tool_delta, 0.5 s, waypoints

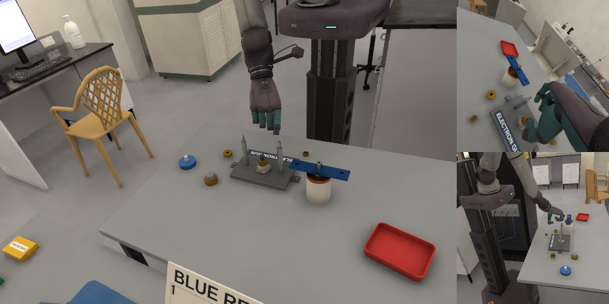R 55 443 669, 0 100 -4, 3 -4 -100, 22, tips 17 21 107, 17 73 108, 6 44 74, -10 40 66, -21 39 59. Base. Camera 578, -9 60 80, 99 15 0

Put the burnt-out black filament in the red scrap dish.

R458513577497501501501t500500500i500500499m500500500r500500500l500500500 B500500500
